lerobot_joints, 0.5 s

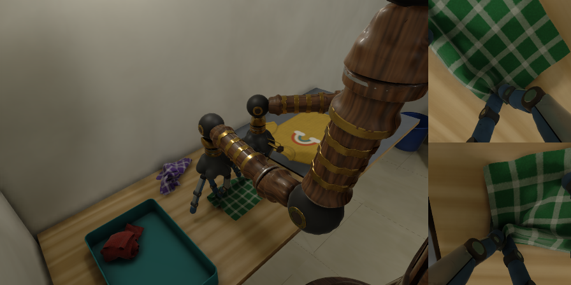R joints 30 23 -75 81 22 -87 -4, 579 -33 26, 0 0 -100, 68 73 0, 0, tips 0 -5 181, 115 0 177, 2 11 184, -115 0 177. L joints 11 4 -19 91 1 -95 14, 568 189 44, 0 0 -100, -99 -12 0, 0, tips 0 11 181, 120 0 175, 0 -7 182, -122 0 175. Torso joints 597. Base. Camera -43 625 778, 67 -48 -57, -63 -78 -8
{"right_j1.pos": 29.8, "right_j2.pos": 23.5, "right_j3.pos": -75.0, "right_j4.pos": 80.6, "right_j5.pos": 22.4, "right_j6.pos": -87.2, "right_j7.pos": -4.1, "right_grip.pos": 0, "right_thumb_x.pos": 0.0, "right_thumb_y.pos": -4.8, "right_thumb_z.pos": 181.1, "right_index_x.pos": 115.0, "right_index_y.pos": 0.0, "right_index_z.pos": 177.1, "right_middle_x.pos": 2.4, "right_middle_y.pos": 11.1, "right_middle_z.pos": 183.7, "right_ring_x.pos": -115.3, "right_ring_y.pos": 0.0, "right_ring_z.pos": 177.1, "left_j1.pos": 11.3, "left_j2.pos": 4.1, "left_j3.pos": -18.8, "left_j4.pos": 91.4, "left_j5.pos": 1.2, "left_j6.pos": -95.0, "left_j7.pos": 14.2, "left_grip.pos": 0, "left_thumb_x.pos": 0.0, "left_thumb_y.pos": 11.3, "left_thumb_z.pos": 181.3, "left_index_x.pos": 119.7, "left_index_y.pos": 0.0, "left_index_z.pos": 175.0, "left_middle_x.pos": -0.3, "left_middle_y.pos": -7.0, "left_middle_z.pos": 182.4, "left_ring_x.pos": -121.8, "left_ring_y.pos": 0.0, "left_ring_z.pos": 174.8, "t1.pos": 597.2, "forward.pos": 0.0, "left.pos": 0.0, "turn_left.pos": 0.0}

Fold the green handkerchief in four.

{"right_j1.pos": 29.8, "right_j2.pos": 23.5, "right_j3.pos": -75.0, "right_j4.pos": 80.6, "right_j5.pos": 22.4, "right_j6.pos": -87.2, "right_j7.pos": -4.1, "right_grip.pos": 0, "right_thumb_x.pos": 0.0, "right_thumb_y.pos": 32.0, "right_thumb_z.pos": 154.7, "right_index_x.pos": 115.1, "right_index_y.pos": 0.0, "right_index_z.pos": 177.0, "right_middle_x.pos": 0.3, "right_middle_y.pos": -42.6, "right_middle_z.pos": 139.8, "right_ring_x.pos": -115.8, "right_ring_y.pos": 0.0, "right_ring_z.pos": 177.3, "left_j1.pos": 11.3, "left_j2.pos": 4.3, "left_j3.pos": -18.8, "left_j4.pos": 92.7, "left_j5.pos": 1.3, "left_j6.pos": -96.8, "left_j7.pos": 14.2, "left_grip.pos": 0, "left_thumb_x.pos": 0.0, "left_thumb_y.pos": -25.9, "left_thumb_z.pos": 153.4, "left_index_x.pos": 115.5, "left_index_y.pos": 0.0, "left_index_z.pos": 177.2, "left_middle_x.pos": -0.3, "left_middle_y.pos": 44.2, "left_middle_z.pos": 139.4, "left_ring_x.pos": -115.9, "left_ring_y.pos": 0.0, "left_ring_z.pos": 176.8, "t1.pos": 597.2, "forward.pos": 0.1, "left.pos": -0.2, "turn_left.pos": 0.0}
